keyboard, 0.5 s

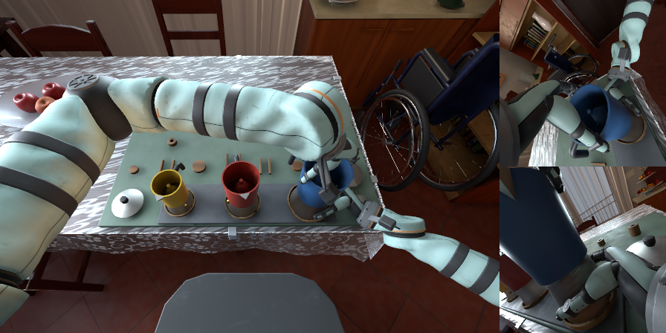R 159 500 218, -97 23 -1, -1 0 100, 81, tips 13 -14 102, 18 84 105, 4 87 105. L 153 368 215, -6 100 5, -90 -3 -42, 81, tips 13 14 102, 18 -94 101, 4 -93 103. Head 0 49. Camera 1318, 0 85 52, 100 0 0

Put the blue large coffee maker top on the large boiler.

R> x13 thumb 1 37 4 index -1 -21 3 middle 0 -19 -1 L> thumb -1 11 -6 index -1 -10 -6 middle 0 -8 -5
